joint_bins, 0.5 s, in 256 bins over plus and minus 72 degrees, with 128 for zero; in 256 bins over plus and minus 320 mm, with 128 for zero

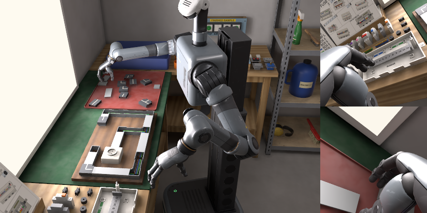R joints -10 64 5 100 49 -62 30, 490 -564 885, -10 3 -99, 92 -37 -11, 51, tips 17 13 124, 27 80 125, 6 80 124, -13 40 66. L joints -25 29 55 140 65 -98 -10, 297 504 1024, 0 0 -100, -100 0 0, 96, tips 17 13 122, 29 -106 123, 6 -107 125, -18 -107 121. Torso joints 674. Base. Camera 438 1307 1839, -13 -83 -54, -98 17 -4

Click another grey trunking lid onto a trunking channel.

145 132 127 83 151 134 90 134 128 128 128 128 128 128 128 128 128 128 128 128 128 128 128 128 128 128 128 255 128 128 128 128 128 128 128 128 128 128 128 128 128 128 128 128
